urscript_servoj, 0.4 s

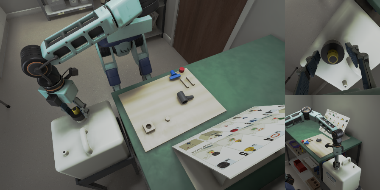R joints -3 74 -77 93 -106 -77 129, 440 -350 50, 0 0 -100, 57 82 0, 73. Torso joints 359. Base. Camera 842 -203 597, -54 21 -81, 40 92 -3
servoj([-0.0606, 1.2969, -1.3367, 1.6151, -1.8434, -1.3359, 2.2531])
rq_move(119)
set_torso([0.359])
set_base([0.000, 0.000, 0.0000])

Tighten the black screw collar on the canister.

servoj([-0.0448, 1.2394, -1.2726, 1.6142, -1.9078, -1.2767, 1.4443])
